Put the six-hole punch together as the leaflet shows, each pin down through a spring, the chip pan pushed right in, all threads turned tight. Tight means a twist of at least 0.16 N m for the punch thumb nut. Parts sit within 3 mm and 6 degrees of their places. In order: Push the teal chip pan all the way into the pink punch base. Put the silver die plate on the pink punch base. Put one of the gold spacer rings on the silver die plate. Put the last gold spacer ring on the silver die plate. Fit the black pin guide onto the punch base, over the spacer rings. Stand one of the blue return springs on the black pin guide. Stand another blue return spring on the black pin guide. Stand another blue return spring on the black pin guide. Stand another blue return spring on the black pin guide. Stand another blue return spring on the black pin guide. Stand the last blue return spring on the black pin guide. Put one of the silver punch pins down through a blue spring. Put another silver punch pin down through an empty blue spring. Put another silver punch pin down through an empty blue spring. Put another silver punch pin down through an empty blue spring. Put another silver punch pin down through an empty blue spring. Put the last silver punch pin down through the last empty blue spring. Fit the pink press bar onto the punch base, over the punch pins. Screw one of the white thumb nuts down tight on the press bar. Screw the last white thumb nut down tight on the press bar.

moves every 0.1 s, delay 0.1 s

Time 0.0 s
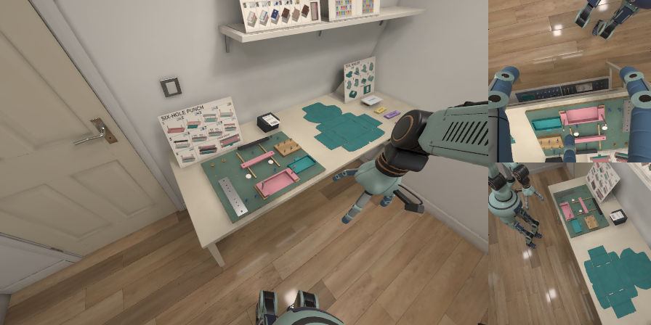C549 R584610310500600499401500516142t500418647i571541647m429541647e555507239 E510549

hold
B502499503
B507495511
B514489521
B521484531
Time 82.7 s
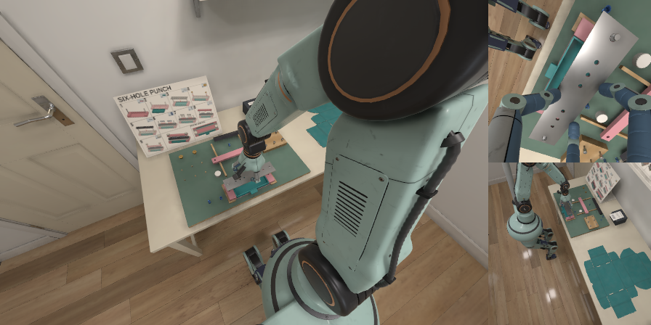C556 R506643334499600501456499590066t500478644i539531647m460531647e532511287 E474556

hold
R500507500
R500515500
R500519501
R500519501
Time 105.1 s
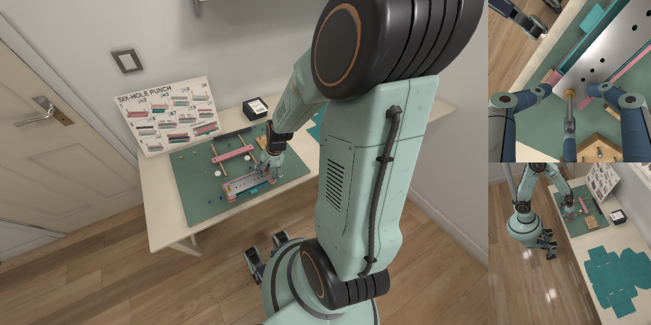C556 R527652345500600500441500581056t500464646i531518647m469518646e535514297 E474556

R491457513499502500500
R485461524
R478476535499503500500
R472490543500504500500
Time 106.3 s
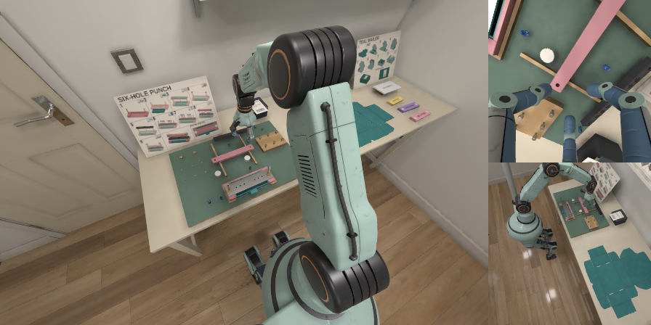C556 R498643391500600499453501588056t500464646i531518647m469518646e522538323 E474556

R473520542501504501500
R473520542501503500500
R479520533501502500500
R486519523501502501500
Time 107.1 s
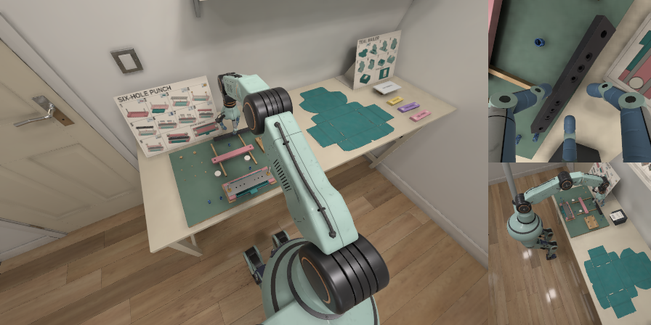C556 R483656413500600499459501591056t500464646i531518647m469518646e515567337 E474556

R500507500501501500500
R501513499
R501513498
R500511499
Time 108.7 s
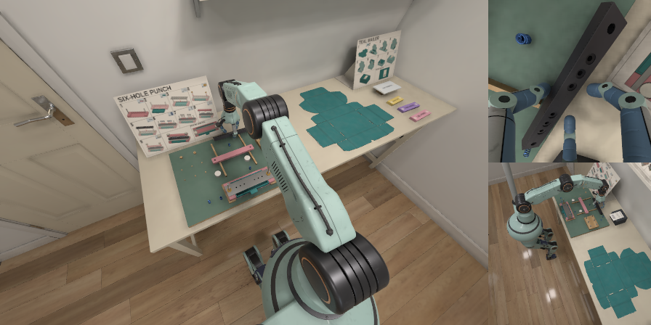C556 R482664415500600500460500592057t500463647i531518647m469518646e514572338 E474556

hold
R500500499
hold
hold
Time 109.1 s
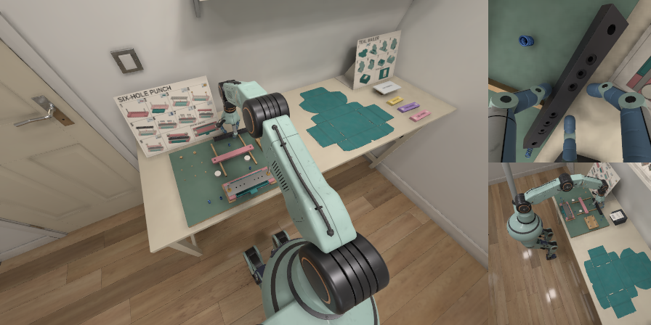C556 R483663414500600500460500592056t500464647i531518647m469518646e514571338 E474556

R500500501t500502499
R499500503
R499500503
R499500503
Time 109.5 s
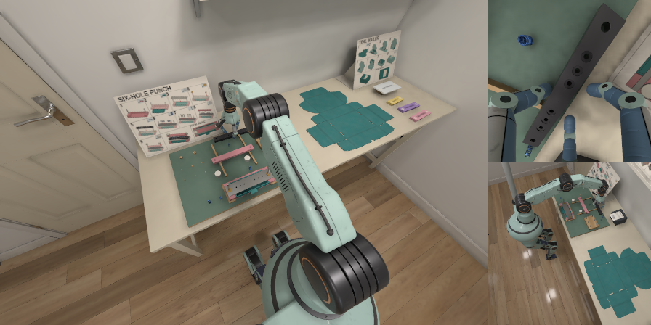C556 R482664414500600500460500592056t500464647i531518647m469518646e514573338 E474556

R499500502
hold
R500500499
R501500497
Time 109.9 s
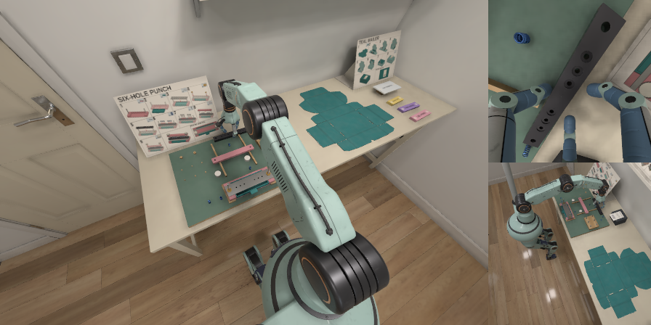C556 R482664415500600500460500592056t500464646i531518647m469518646e514573338 E474556

R502500497
R501500497t500499500
hold
R500500499
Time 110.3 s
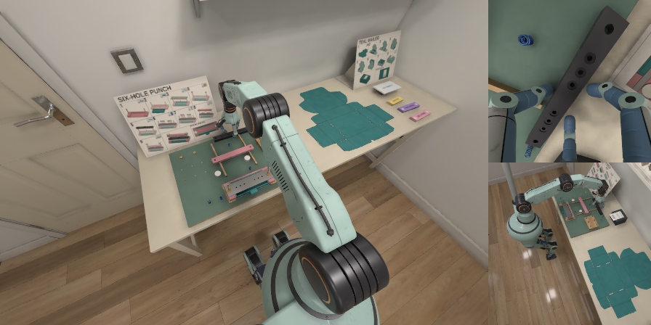C556 R483664414500600500460500592055t500465646i531518647m469518646e514571338 E474556

hold
hold
Rt500504500i496498500m504498500
hold
Rt500504500i496498500m504498500
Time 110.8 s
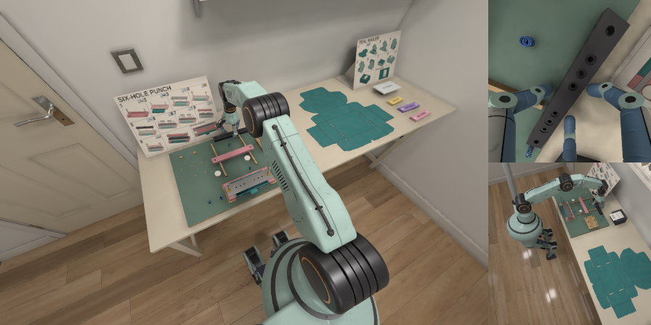C556 R483664414500600500460500592052t500466646i529517647m471517646e514571338 E474556

Rt500504500i496497500m504498500
Rt500504500i496497500m504498500
Rt500504500i496498500m503498500
Rt500499500i496498500m503497500
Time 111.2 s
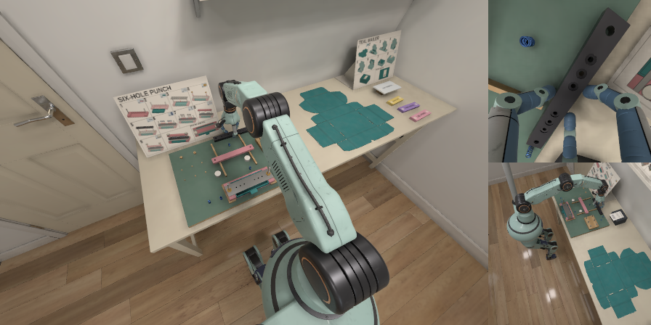C556 R483664414500600500460500592042t500470646i524514647m476515646e514571338 E474556

Rt500498500i496498500m503498500
Ri496497500m504498500
Ri496497500m504498500
Ri495497500m504498500
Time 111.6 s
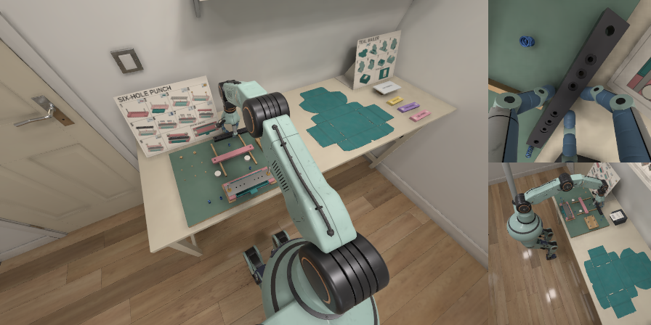C556 R483663414500600500460500592037t500469647i520512647m479512646e514571338 E474556

Ri495497500m504498500
Ri495497499m499500500
Ri494496499m499500500
Rt500503499i495496497m504497498
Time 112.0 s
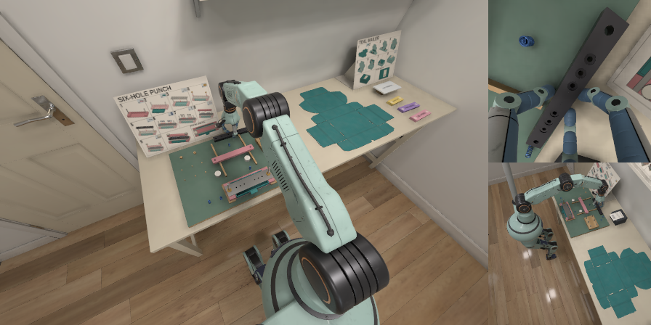C556 R483664414500600500460500592033t500468647i516511647m481511647e514571338 E474556

Rt500508498i491493495m510494496
Rt500512496i488491492m514492493
Rm510493495
R500499500t500513496i492491495m505493497
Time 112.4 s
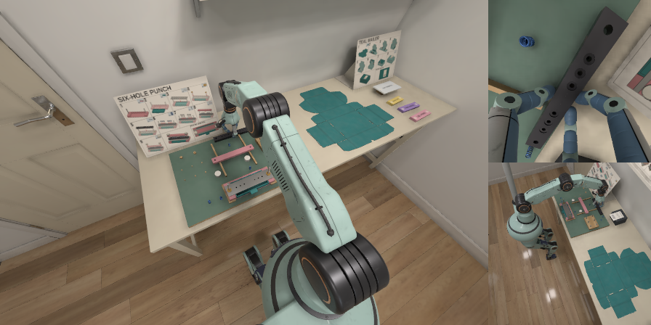C556 R483664414500600500460500592022t500470646i509509644m490509643e514571338 E474556

R500496500i495491497m502493499
R500493500t500512496i496491497
R500494500i493492495m506493496
hold
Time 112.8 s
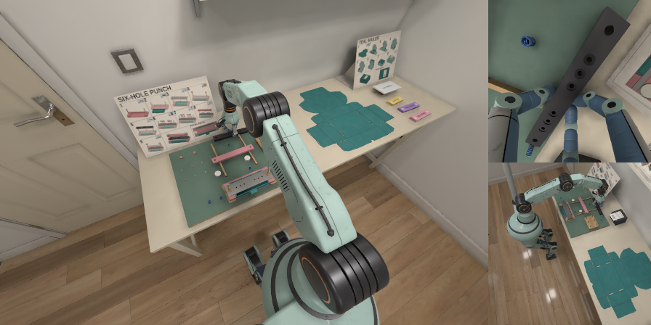C556 R483662414500600500460500592022t500470646i508508644m490509644e514570338 E474556

R500498500
hold
R500498500
hold
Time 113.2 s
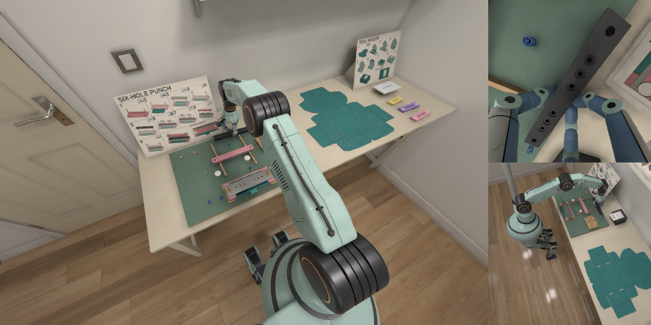C556 R483662414500600500460500592020t500469646i507509644m491508644e514570338 E474556

hold
Rt500512496i496492496
R500496499
R501490498
R503487492
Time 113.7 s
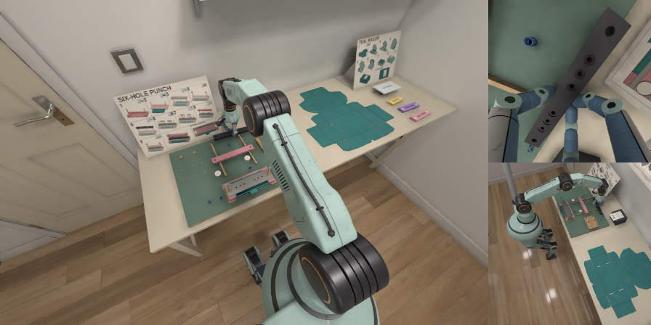C556 R483660413500600500460500592020t500469647i507508644m491508643e514568337 E474556

R506487481
R507487471
R509487464500499499500
R511487461499499499500i496491496
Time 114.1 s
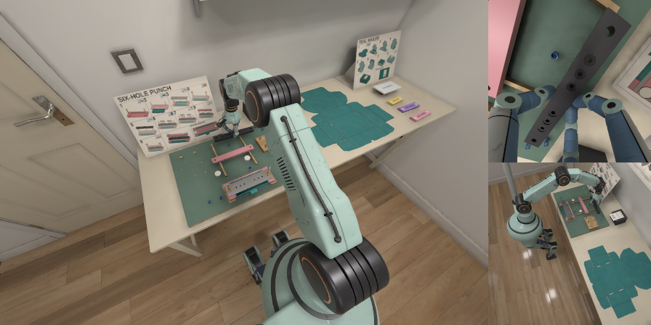C556 R486654402500600501459499591020t500469647i507508644m491508643e516552330 E474556

R511487461
R511487462499499499500
R511487461
R511488461498499499500
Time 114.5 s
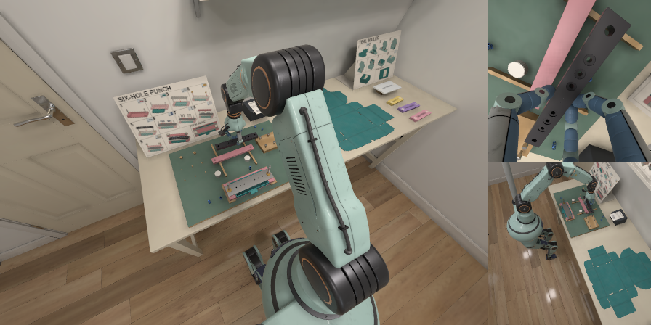C556 R491649385501600501458500591020t500469647i507508644m491508643e519536319 E474556

R511488461
R510488462i497490496m504493497
R510488462499499499500
R511487461
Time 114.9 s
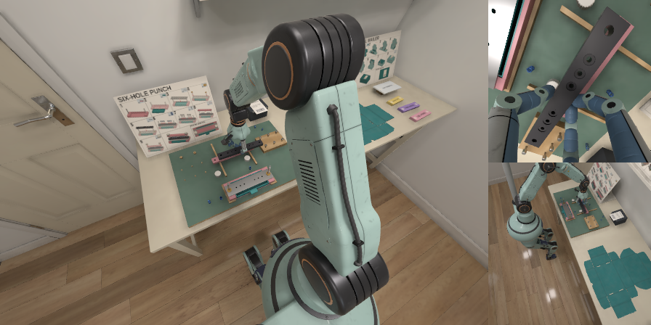C556 R496644368502600500457501590020t500469647i507508644m491508643e523524308 E474556

R511487461498499499500
R511488461
R510488461499499499500
R510488462i494493496m504495497
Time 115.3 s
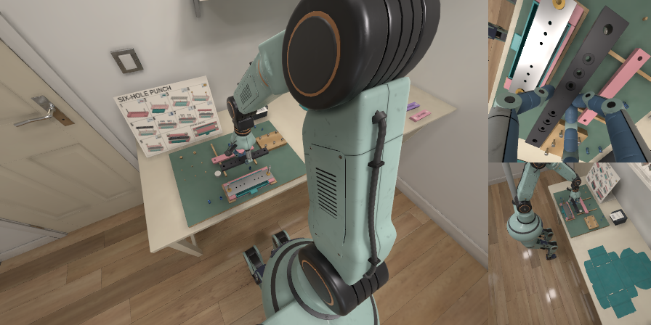C556 R501639350503600499455502589020t500469647i507508644m492508643e528515295 E474556

R510490465499499500500
R508497472
R505505481498500499500
R502507491
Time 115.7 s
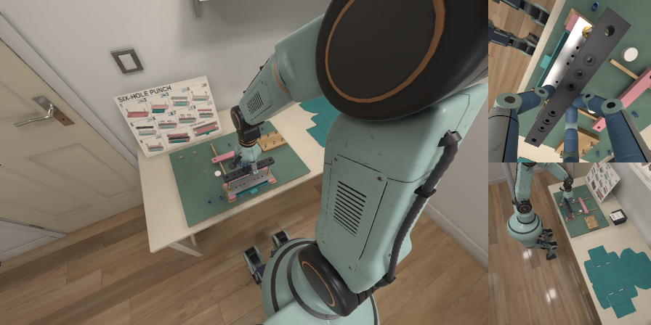C556 R504638338503600498455503589020t500469647i507508644m492508643e531511288 E474556

hold
hold
hold
R501503500
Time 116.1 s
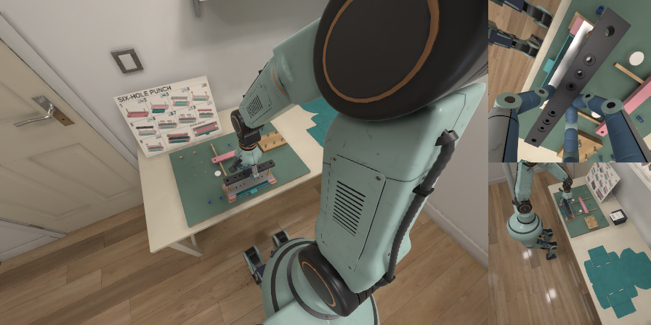C556 R504639337503600498455504589020t500469647i507508644m492508643e531511288 E474556

R501507500499499499500
R500506500
R500504500
hold
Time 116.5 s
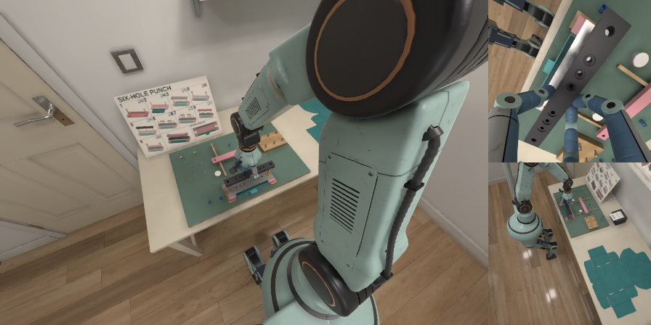C556 R505641337504600497454505589020t500469647i507508644m492508643e530512290 E474556

hold
hold
R500501500i495491496m504494497
R500503500
R500503500
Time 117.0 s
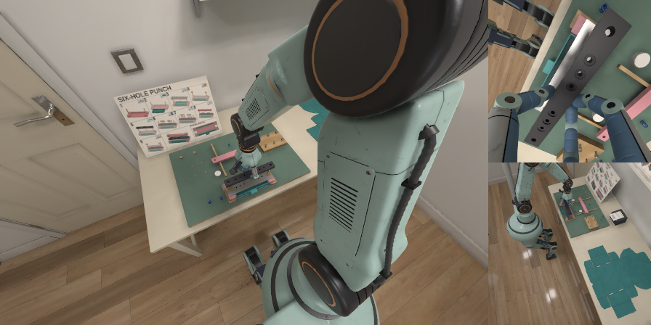C556 R505642337504600497454505589020t500469647i507508644m492508643e529512291 E474556

R500502501
hold
R501500500
hold
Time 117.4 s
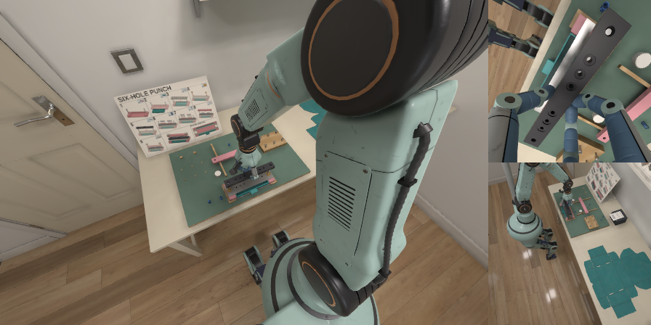C556 R505643337504600497454505589019t500469647i507508644m492508643e529513291 E474556

R502501499
R501501499
hold
R500501499
hold
R499501499i496490495
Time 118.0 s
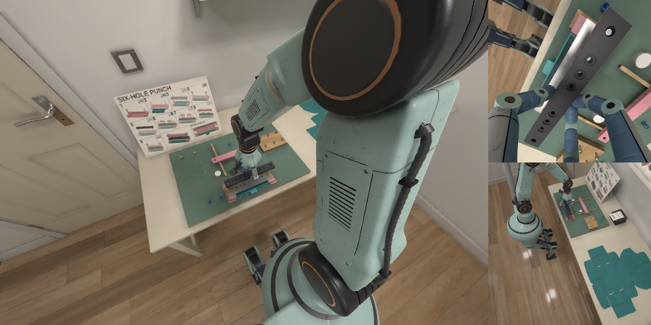C556 R505643337504600497454505589019t500469647i506508644m492508643e529513291 E474556

R499501500
R500501501
hold
R501502500
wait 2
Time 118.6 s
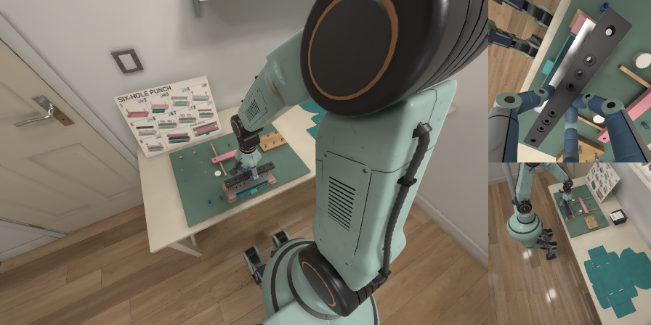C556 R505643337504600497454505589019t500469647i506508643m492508643e529513291 E474556

hold
Ri497490496m503494497
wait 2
R500499499
R500496499
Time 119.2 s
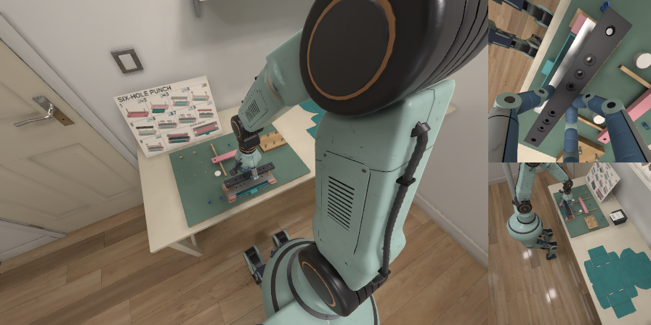C556 R505643337504600497454505589019t500469647i506508643m492508643e529513291 E474556

R501496499
hold
R500500500
hold
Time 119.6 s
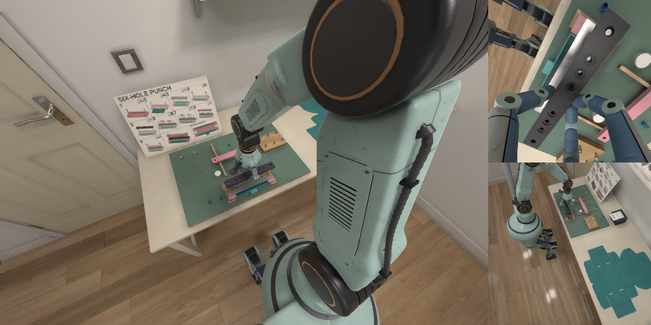C556 R505643337504600497454505589019t500469647i507508643m492508643e529513291 E474556

R501500500
R502500500
hold
R502500499
R501500498
hold
R500500498i497489496m502494498
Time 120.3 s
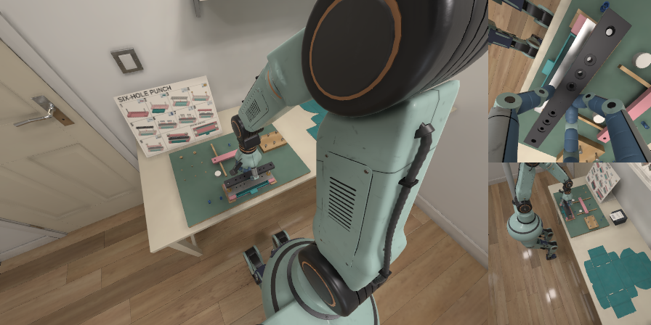C556 R505643337504600497454505589020t500469647i507508643m492508643e529513291 E474556

hold
R499501499
hold
R500500500
R501500501
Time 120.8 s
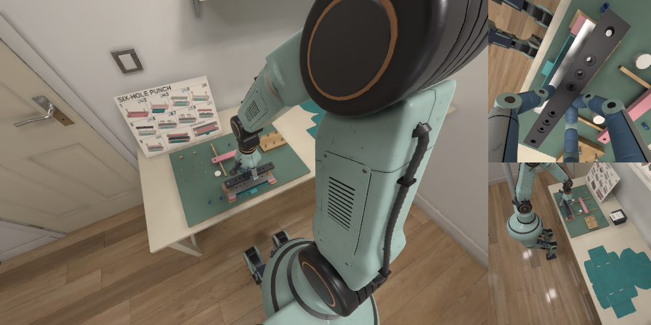C556 R504643337504600497454505589020t500469647i507508643m492508643e529513291 E474556

R501500500
R501500499
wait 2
Ri498488497
hold
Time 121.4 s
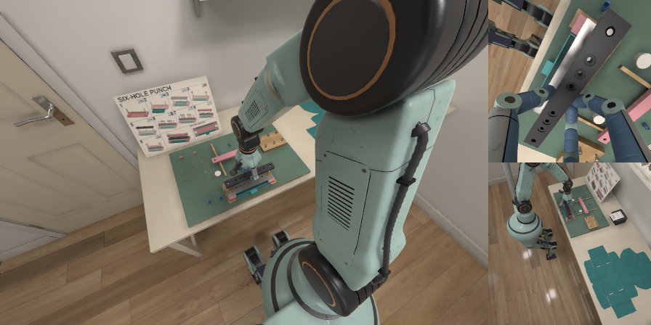C556 R505644337504600497454505589020t500469647i507508644m492508643e529513291 E474556

hold
R501509499
R501519499
R501523499
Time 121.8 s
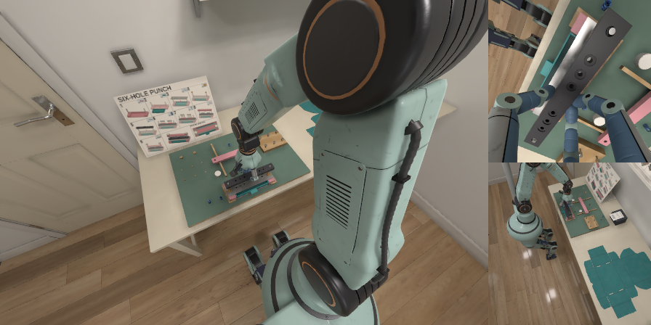C556 R505648337504600497454505589020t500469647i507508644m492508643e527514294 E474556

R501523499500499500500
R501519499
R501513499
R501507499
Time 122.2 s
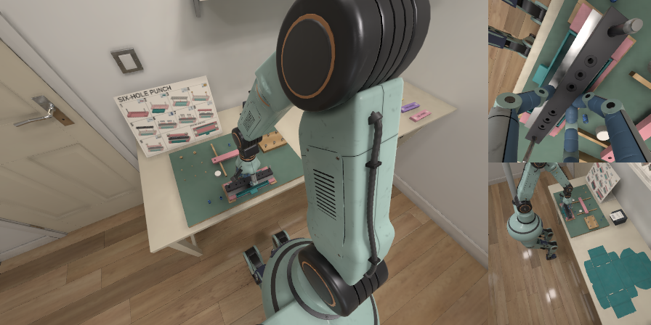C556 R505656337504600497453505588020t500469647i507508644m492508643e524518299 E474556

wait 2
Rt500506498i498495498m501497499
Rt500499500i500499500m501500500
Rt500498500i502501500m498501500
Rt500496500i504501500m496502500
